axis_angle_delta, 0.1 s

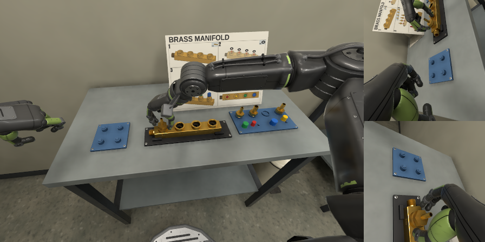R 456 18 950, -1 -1 -100, 55 83 -2, 42, tips 15 18 124, 23 75 126, 7 76 125, -10 40 66, -21 39 60. L 389 327 1021, 32 19 -93, -50 86 0, 22, tips 17 -21 106, 17 -73 107, 6 -43 74, -10 -40 66, -21 -39 60. Base. Head -7 47. Camera 100 -8 1345, 67 -8 -74, -12 -99 0

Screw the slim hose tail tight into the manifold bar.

right position: 0.1 0.0 0.1; rotation: 0.02 0.00 1.00 18.0; gripper: 4.3; thumb: 0.0 0.0 0.0; index: 0.0 0.1 0.0; middle: 0.0 0.0 0.0; ring: 0.0 0.1 0.0; little: 0.0 0.0 0.0
left position: 0.0 0.0 0.0; gripper: 2.2; thumb: 0.0 0.0 0.0; index: 0.0 0.0 0.0; middle: 0.0 0.0 -0.1; ring: 0.0 0.0 0.0; little: 0.0 0.0 0.0
base: 0.0 0.0 0.0
head: -0.1 0.0
